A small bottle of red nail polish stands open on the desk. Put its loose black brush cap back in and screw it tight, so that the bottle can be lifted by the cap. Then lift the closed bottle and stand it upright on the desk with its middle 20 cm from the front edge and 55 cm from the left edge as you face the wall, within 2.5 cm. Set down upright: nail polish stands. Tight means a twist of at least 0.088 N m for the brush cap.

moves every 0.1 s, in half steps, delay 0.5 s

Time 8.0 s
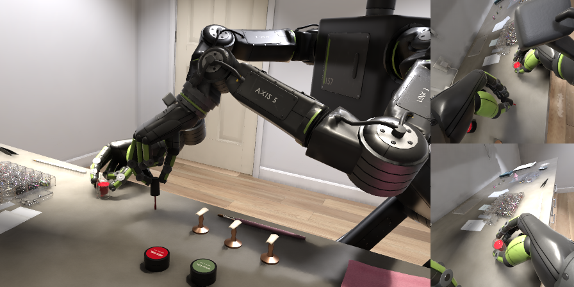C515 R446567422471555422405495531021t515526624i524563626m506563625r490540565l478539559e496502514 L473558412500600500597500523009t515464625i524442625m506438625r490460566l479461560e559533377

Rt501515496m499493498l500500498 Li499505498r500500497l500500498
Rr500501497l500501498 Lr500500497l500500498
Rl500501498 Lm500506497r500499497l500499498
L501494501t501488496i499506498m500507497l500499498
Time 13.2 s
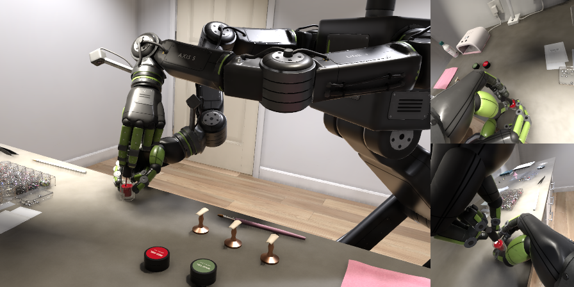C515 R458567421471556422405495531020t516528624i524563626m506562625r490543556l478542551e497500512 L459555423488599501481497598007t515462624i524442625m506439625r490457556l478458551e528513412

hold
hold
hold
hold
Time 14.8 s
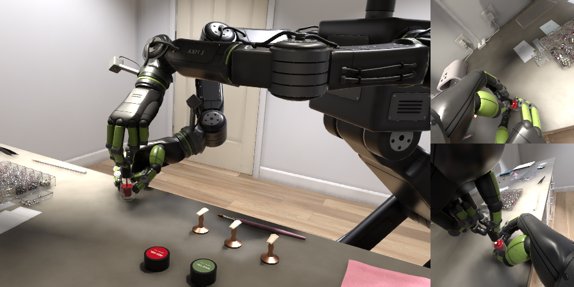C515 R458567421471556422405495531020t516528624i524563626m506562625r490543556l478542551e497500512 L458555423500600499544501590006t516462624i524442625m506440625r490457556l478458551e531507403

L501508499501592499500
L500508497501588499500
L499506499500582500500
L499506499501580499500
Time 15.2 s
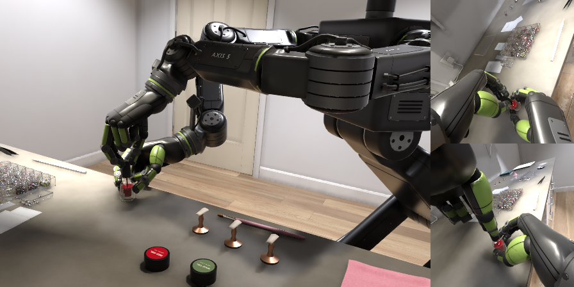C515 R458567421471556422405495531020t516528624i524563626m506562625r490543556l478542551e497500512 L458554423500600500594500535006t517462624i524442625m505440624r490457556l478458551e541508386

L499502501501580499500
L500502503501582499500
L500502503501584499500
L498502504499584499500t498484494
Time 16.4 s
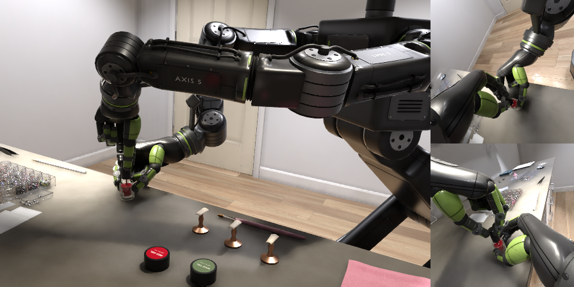C515 R458567422471556422405495531020t517528624i524564626m506562625r490543556l478542551e497500512 L458555422499600499529500404006t516463624i524443625m505440624r490457556l478458551e536510393

Lt500501500i500499500m500499500
Lt500502500i501497500m500497500
Lt500504500i500495500m500495500
Lt499508499i500492500m500493500r500501502l500501501
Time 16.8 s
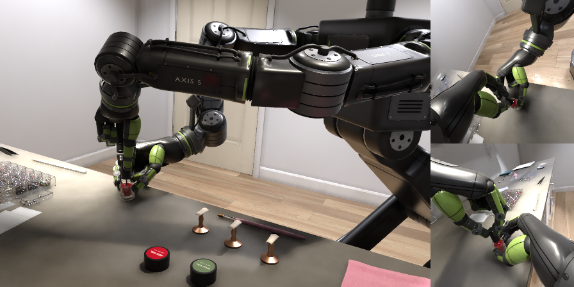C515 R458567422471556422405495531020t516528624i524564626m506562625r490543556l478542551e497500512 L458555422499600500529500404006t516463624i524443625m505440624r490457556l478458551e536510394

Lt499508499i500495500m501497500r500502506l501502505
Lt499506499i500497501m501499501r500501504l500501504
Lt499502500r500503504l500501503
L501498501500474500500t500499500r500502504l500500502
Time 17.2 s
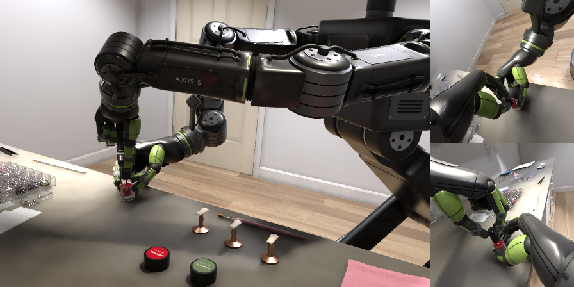C515 R458567421471556422405495531020t516528624i524563626m506562625r490543556l478542551e497500512 L458555423500600500529500404012t516466625i524441625m505438624r490457556l478458551e536510394

L501500501499440501500e546506438
L503498500500422503500l500500502
L504496502503418503500r500500502
L503498503503418503500l500500502
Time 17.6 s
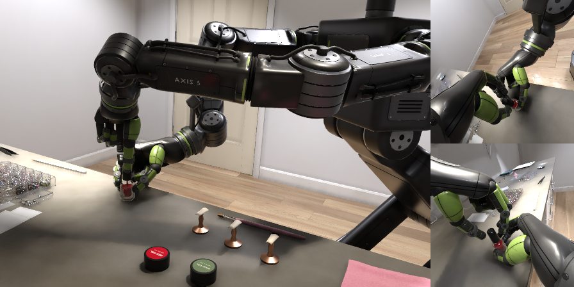C515 R458567421471556422405495531020t515528624i524563626m506562625r490543556l478542551e497500512 L458555423500600500529500404026t515475624i524434625m506434625r490459560l478460555e536511394

L501498504501418501500r500499501l501501502
L501496504501420501500
L501496504501418501500
L500496503501412501500
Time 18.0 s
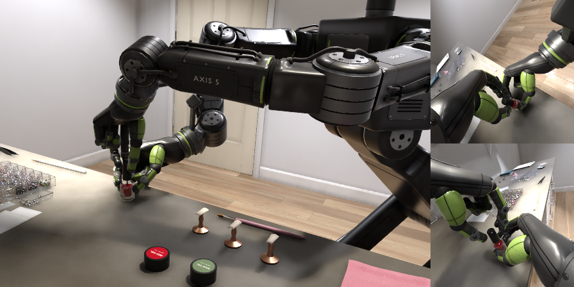C515 R458567421471556422405495531020t515528624i524563626m506562625r490543556l478542551e497500512 L458555423500600499567500426024t515473624i524434626m506434625r490461564l478460557e543511384

L500498503500408500500
L500498503500402500500
L500496503499398501500
Rt501515496 L499496501499396501500
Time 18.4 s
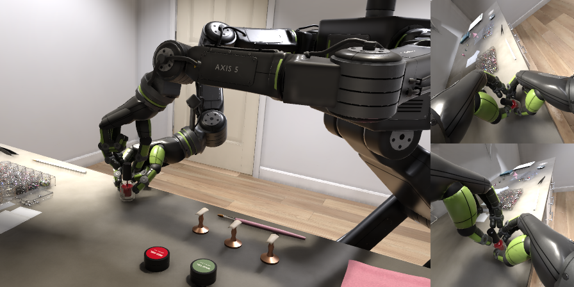C515 R458567421471556422405495531020t515528624i524563626m506562625r490543556l478542551e497500512 L458556423500600500597500477024t515473624i524434626m506434625r490460566l479461560e548509378

L501496501499396501500e447500586
L501496501500398500500
L501496501500400500500
L504498502500408500500
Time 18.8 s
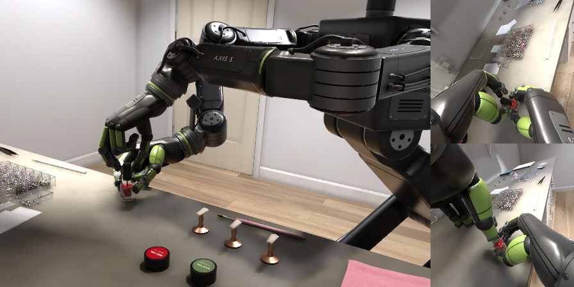C515 R458567421471556422405495531020t515528624i524563626m506562625r490543556l478542551e497500512 L458556423500600501589500545024t515473624i524434626m506434625r490460566l479461560e543508384

L504498502499418499500e470484602
L504498502499438499500
L503494500499468501500
hold
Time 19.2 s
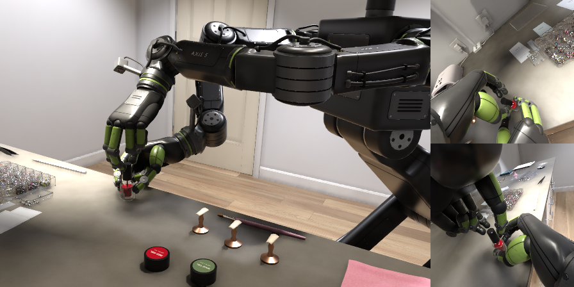C515 R458567421471556422405495531020t515528624i524563626m506562625r490543556l478542551e497500512 L457555423499600501534500594024t515473624i524434626m506434625r490460566l479461560e532508400

L504498499
hold
hold
hold
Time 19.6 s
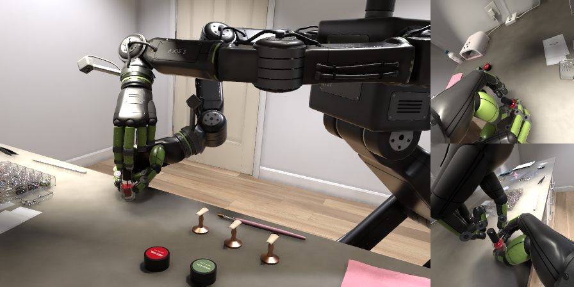C515 R458567421471556422405495531020t516528624i524563626m506562625r490543556l478542551e497500512 L458556423500600500482500598024t515473624i524434626m506434625r490460566l479461560e526506420

hold
hold
hold
hold
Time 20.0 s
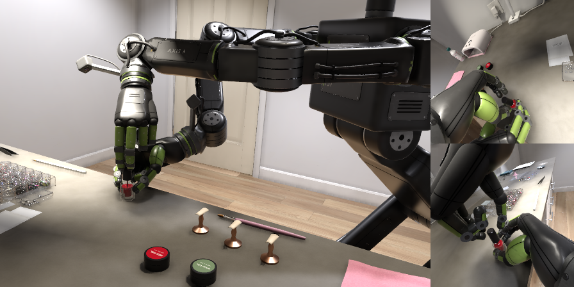C515 R458567421471556422405495531020t516528624i524563626m506562625r490543556l478542551e497500512 L458555423500600500481500598024t515473624i524434626m506434625r490460566l479461560e525506422

hold
hold
hold
L503500500t500496501i500506500m500505500e499490501
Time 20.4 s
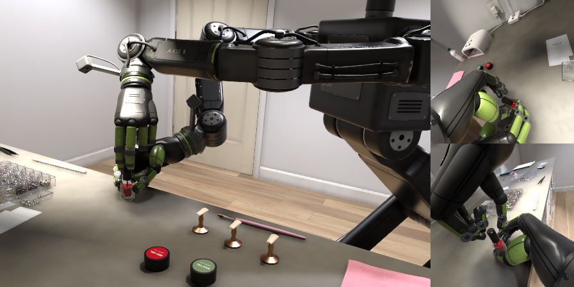C515 R458567421471556422405495531020t516528624i524563626m506562625r490543556l478542551e497500512 L458555423500600500481500598024t515473624i524434626m506434625r490460566l479461560e525506422

L503502500
Lt500495500i500506500m500506500
Lt500494500i500506500m500506500
Lt500494500i500506500m500501500
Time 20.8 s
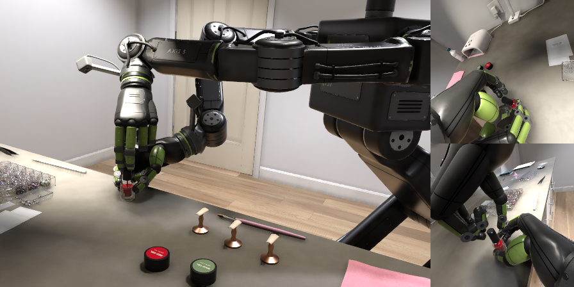C515 R458567421471556422405495531020t516528624i524563626m506562625r490543556l478542551e497500512 L458555423500600500481500598024t515473624i524434626m506434625r490460566l479461560e525506422

L501498501500504500500t500495500i500506500
L501500501501532499500t500496498i499503498m500504498
L501502501501562499500t501491496i498506497m500509497r500500498l500499498e518490420
L503502500500580497500t501488496i498506497m500509497r500500497l501500497
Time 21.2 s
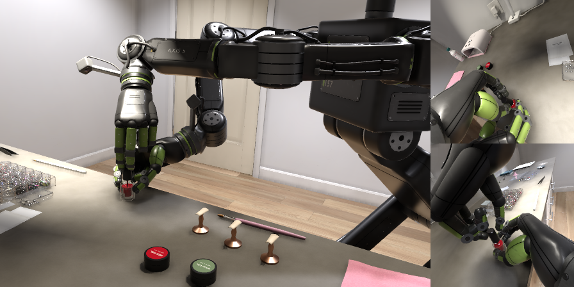C515 R458567421471556422405495531020t516528624i524563626m506562625r490543556l478542551e497500512 L458556423500600499481501598014t515469625i524441626m506439626r490460566l479461560e525505421

L504502502500592497500l501500497
L503502503501598499500t500487496i499506498r500500497l501500497
L503504503501602499500t500486495i499507497r500500497
L503504503500602497500t500484494i498508497m499509496l500500498
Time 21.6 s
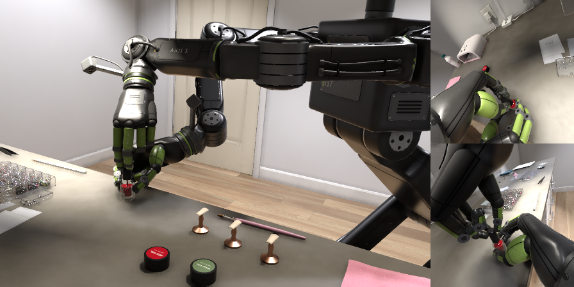C515 R458567422471556422405495531020t516528624i524563626m506562625r490543556l478542551e497500512 L458556423500600500497500600009t515466625i524444626m506440626r490460566l479461560e526505418

L503504503500602497500i498508497r499500497l500500498
L501506501501600499500l500500498
L501506501501596499500t499484494r500499497l500499498
L501506501501592499500e529506470
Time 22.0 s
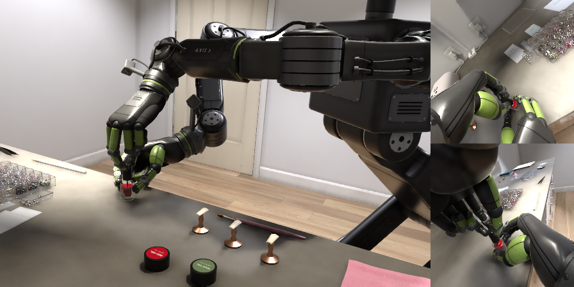C515 R458567421471556422405495531020t516528624i524563626m506562625r490543556l478542551e497500512 L458556423500600500561500579007t516465624i524444625m507442626r491460562l479461556e533503397

L499506501501586499500
L499506501501580499500r499499499l500499499
L500506500501576499500
L500506500500576497500
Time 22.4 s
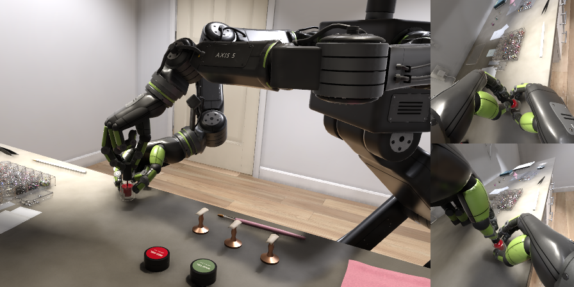C515 R458567421471556422405495531020t516528624i524563626m506562625r490543556l478542551e497500512 L458556423500600499599500516006t516465624i523444625m506442625r490460559l479461553e544504382

L499506501500578497500r500498499l500499499
L500506503500582497500
L500506500500584497500
L500504503500564497500
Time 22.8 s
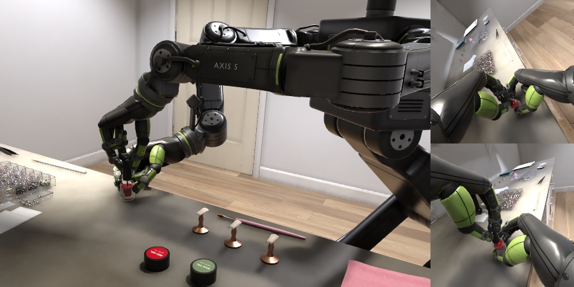C515 R458567421471556422405495531020t516528624i524563626m506562625r490543556l478542551e497500512 L458555423500600499589500455006t516465624i523445625m506442625r490459557l479459552e548506378

L501504504500530497500t497484494m500507497
hold
L503504500500500500500
hold
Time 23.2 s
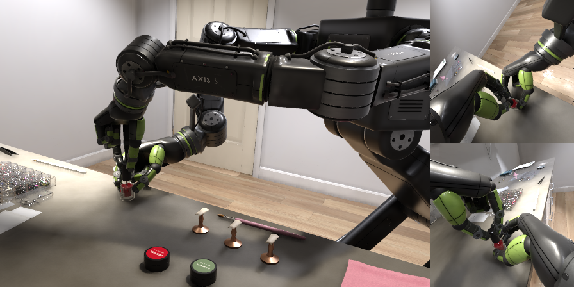C515 R458567421471556422405495531020t516528624i524563626m506562625r490543556l478542551e497500512 L458555422499600500549500413006t516465624i523445625m506443625r490457556l478458551e542510385

hold
hold
L501498501500500500500
hold
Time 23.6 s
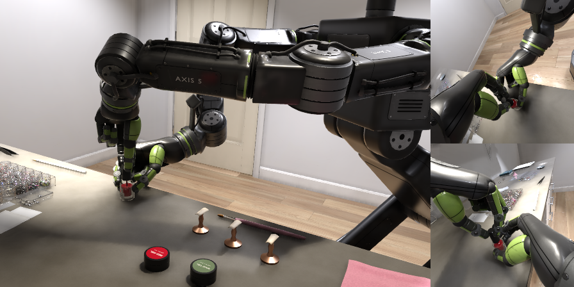C515 R458567422471556422405495531020t516528624i524563626m506562625r490543556l478542551e497500512 L458556423499600500529500404007t516465624i523445625m506443625r490457556l478458551e536509393

hold
hold
hold
L501498501
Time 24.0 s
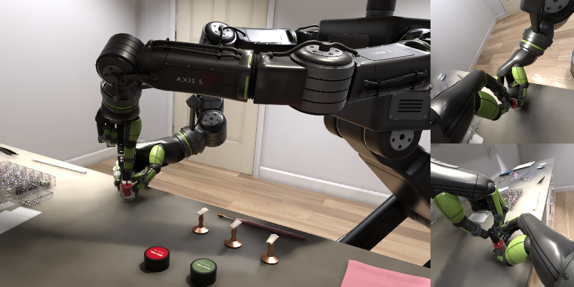C515 R458567421471556422405495531020t516528624i524563626m506562625r490543556l478542551e497500512 L458556423499600500529500404007t516465624i523445625m506442625r490457556l478458551e536509393

hold
hold
hold
Lt498489497i499504499m500505498
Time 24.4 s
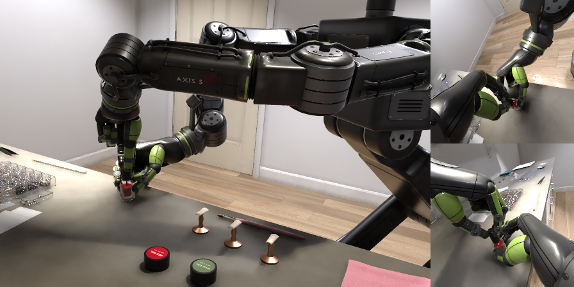C515 R458567421471556422405495531020t516528624i524563626m506562625r490543556l478542551e497500512 L458555422499600500529501404007t516465624i523445625m506442625r490457556l478458551e536509393

Lt499497500i500501500m500501500
Lt500501500i500499500m500498500
Lt500503500i500497500m500496500
Lt500506500i500491500m500493500r500501501l500500501
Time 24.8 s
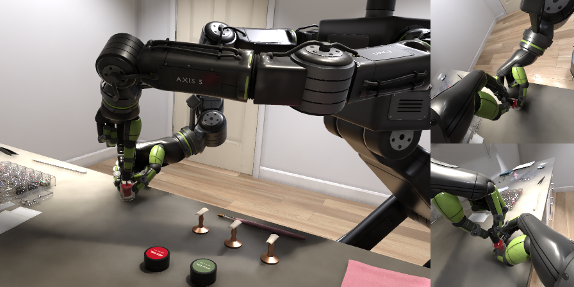C515 R458567421471556422405495531020t516528624i524563626m506562625r490543556l478542551e497500512 L458555422499600500529501404007t516465624i523445625m506442625r490457556l478458551e536509393

Lt499507500i500489500m500493500r500502504l500502504
Li500492500l500501503
Lt499501500i500497500r500501506l500501504
L501498501500488500500r500501505l500500503
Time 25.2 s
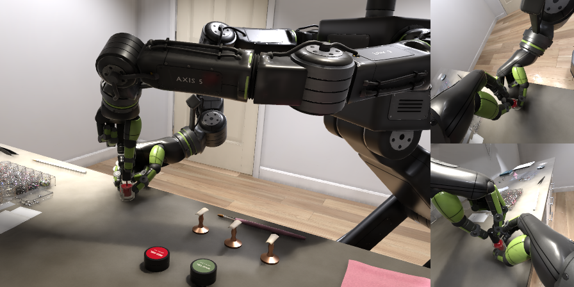C515 R458567421471556422405495531020t516528624i524563626m506562625r490543556l478542551e497500512 L458555422499600500529501404010t516467625i524444625m506441625r490457556l478458551e536509393

L501502501499454499500i500501500r500501504l500500503
L503506503500424500500r500500502
L504504504501414501500r500500502l501501503
L503498503503418503500e535482456
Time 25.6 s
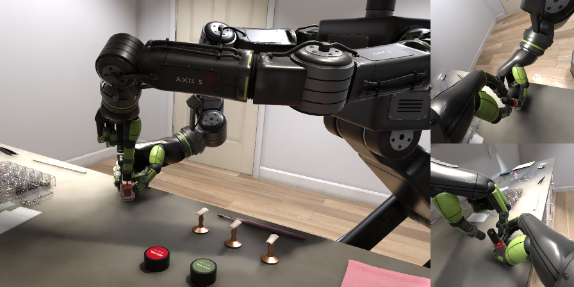C515 R458567421471556422405495531020t516528624i524563626m506562625r490543556l478542551e497500512 L458556422499600500529501404026t515474624i524433625m506433625r490459560l478459554e536509393

L501496504503422503500l501501502
L501498504501422501500e512486486
L501498504501422501500
L501496501500416500500
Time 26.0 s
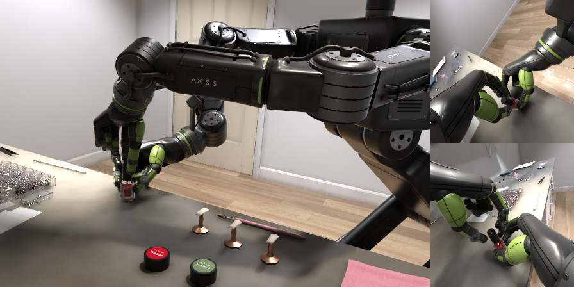C515 R458567421471556422405495531020t516528624i524563626m506562625r490543556l478542551e497500512 L458557422500600499563499422025t515473625i524434625m506433625r490460565l478460557e542511385

L500496503500410500500
L498496504500406503500
L500496503500400503500e455496554
L500496500499398501500
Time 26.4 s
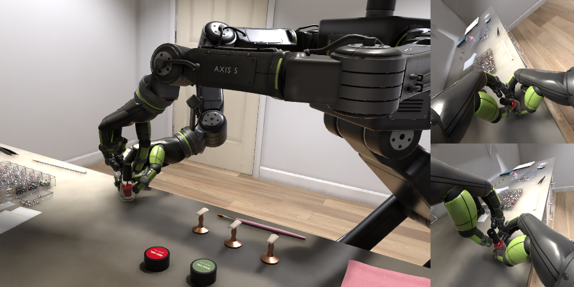C515 R458567421471556422405495531020t516528624i524563626m506562625r490543556l478542551e497500512 L458557423500600500596500470025t515473625i524434625m506433625r490460566l479461560e548507378

L500496500499396501500
L501496501500396500500e448502591
L501496501500398500500
L501496501500404500500
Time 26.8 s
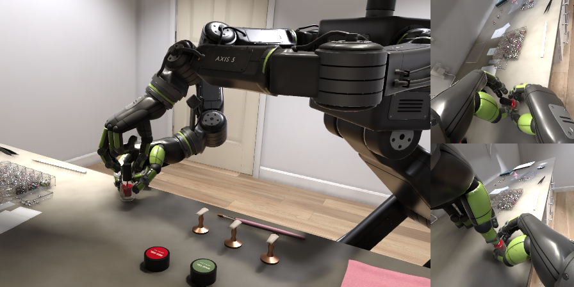C515 R458567421471556422405495531020t516528624i524563626m506562625r490543556l478542551e497500512 L458556423499600501593500536025t515473625i524434625m506433625r490460566l479461560e544506382

L503498503500414500500
L504498502500426500500e470490600
L504498502500454500500
L503494500500482500500
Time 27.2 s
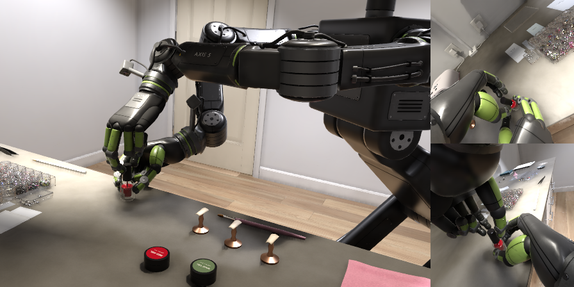C515 R458567421471556422405495531020t516528624i524563626m506562625r490543556l478542551e497500512 L458556422499600500542500591025t515473625i524434625m506433625r490460566l479461560e533506398

hold
L503498500
hold
hold
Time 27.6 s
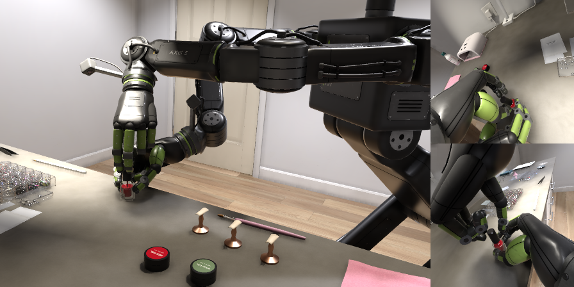C515 R458567421472556422405495531020t516528624i524563626m506562625r490543556l478542551e497500512 L458556423500600500484500599025t515473625i524434625m506433625r490460566l479461560e526506418

hold
hold
hold
Lt500498500i500501500m500501500
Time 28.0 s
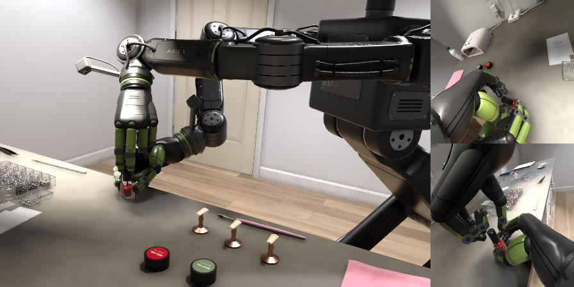C515 R458567421471556422405495531020t516528624i524563626m506562625r490543556l478542551e497500512 L458556423500600500481500598025t515473625i524434625m506433625r490460566l479461560e525505422

Rt501523493i498486496m499489496 Lt500494500i500505500m500505500
Rt502528490i497483494m499487494
Lt500495500i500505500m500505500
Rt502529489 Lt500495500i500505500m500505500
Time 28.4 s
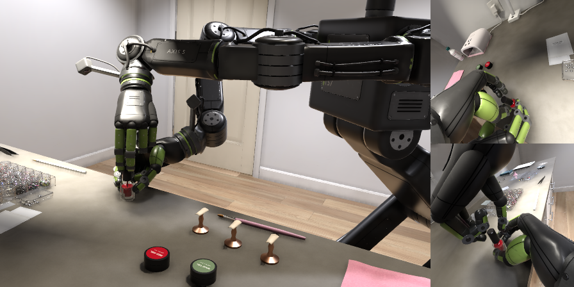C515 R458567421471556422405495531020t516528624i524563626m506562625r490543556l478542551e497500512 L458556423500600500481500598025t515473625i524434625m506433625r490460566l479461560e525505422

Lt500495500i500505500m500501500
Lt500495500i500506500
Lt500497499i500502499m500503499
Lt501487495i498506497m500509496r500500499l500500498
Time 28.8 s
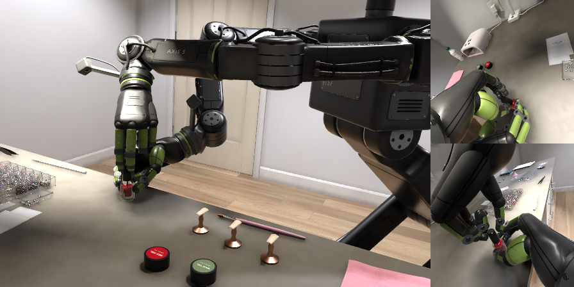C515 R458567421471556422405495531019t516528624i524563626m506562625r490543556l478542551e497500512 L458556423500600500481500598015t515468625i524438625m506437626r490460566l479461560e525505422

Lt502479492i497509496m500512495r500500497
Lt502480492l501500497
L501498501500520500500r500500497
L501498501499550499500r500500497l501499498
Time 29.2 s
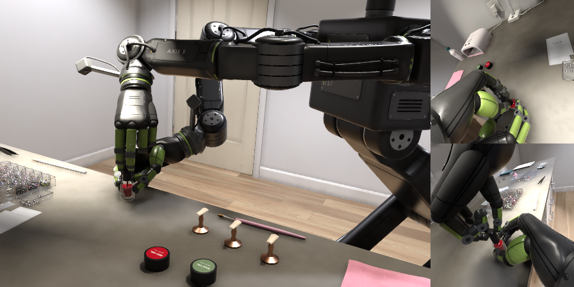C515 R458567421471556422405495531019t516528624i524563626m506562625r490543556l478542551e497500512 L458556423500600500481500598009t515465625i524442626m506438626r490460566l479461560e525505422

L503500500499572499500i499510496m499511495r500500497l501500498
L503502500501584499500r500500497l500500498e528492407
L503502500501590499500
L503502500500594497500t502477490i497510496m499512494r500499497l500500498
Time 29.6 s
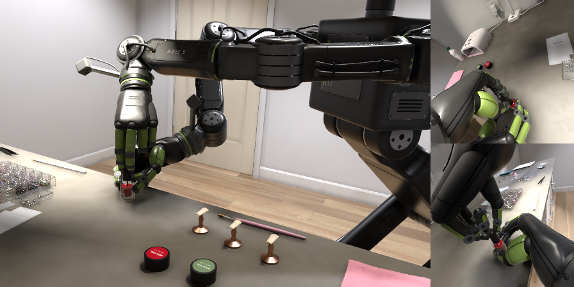C515 R458567421471556422405495531019t516528624i524563626m506562625r490543556l478542551e497500512 L458556423500600500482500598007t516463624i523443625m507440625r490460563l479461557e525505422

L501502501500596497500t502475489i497511496m499513494l500499498
L501504501501596499500t502474488i497512495m499514493l500499498e549502426
L501504501501594499500m500514494r499499499
L501506501501594499500l500499499
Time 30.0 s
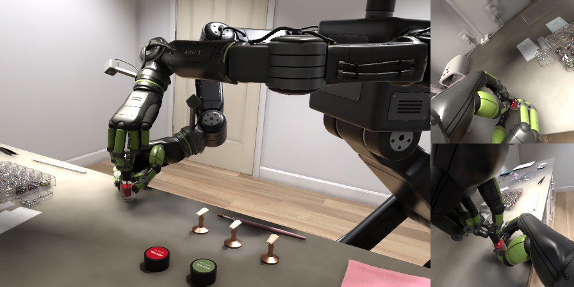C515 R458567421471556422405495531019t516528624i524563626m506562625r490543556l478542551e497500512 L458556423500600500537500593006t516463624i524444625m506440625r490460560l479460554e530505405

L501506501501594499500r500499499
Rt501528490 L500506500501588499500e528498471
L500506500501580499500
L499504501501568499500r499498499
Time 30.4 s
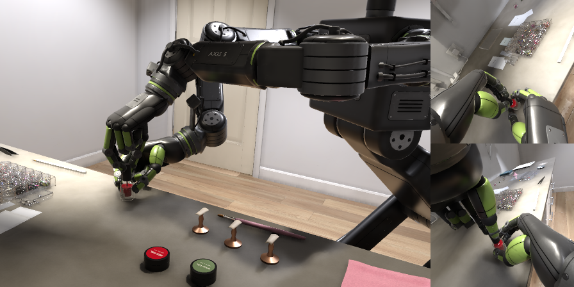C515 R458567421471556422405495531019t516528624i524563626m506562625r490543556l478542551e497500512 L458556423500600500588500547005t515462624i524443625m505440625r490459557l479459552e539504388

L499504501501554499500
L499506501501544499500
L500506503501542499500
L500506503500542497500
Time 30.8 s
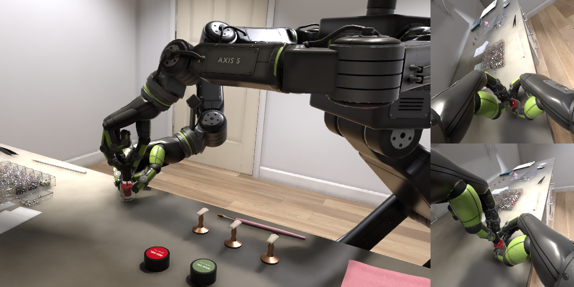C515 R458567421471556422405495531019t516529624i524563626m506562625r490543556l478542551e497500512 L458556423500600499598500481006t515463624i523444625m506441625r490458556l478459551e547504378

L500506503499542499500
L500506503499544499500
L500504503500544497500
L500504503500542497500
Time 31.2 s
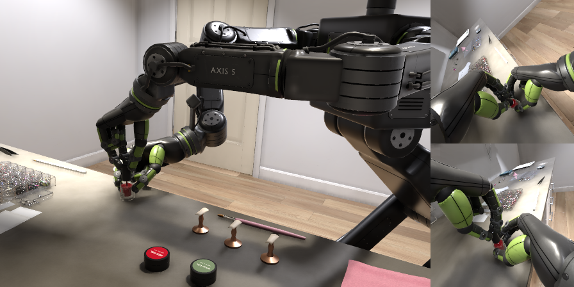C515 R458567421471556422405495531019t516529624i524563626m506562625r490543556l478542551e497500512 L458556422499600500583501445006t515463624i523444625m506441625r489457556l478458551e547507378

L500504503500542497500
L501504504500542497500
L501504504499542499500
L500504503499544499500
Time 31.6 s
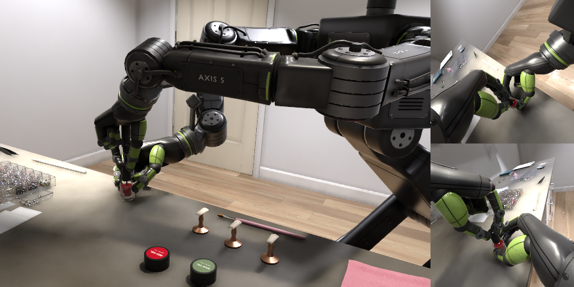C515 R458567421471556422405495531019t516529624i524563626m506562625r490543556l478542551e497500512 L458556422499600500561500421006t515463624i523444625m506441625r489457556l478458551e544509382

L500502503500542497500
L501502504500530497500
hold
L504502504499504499500
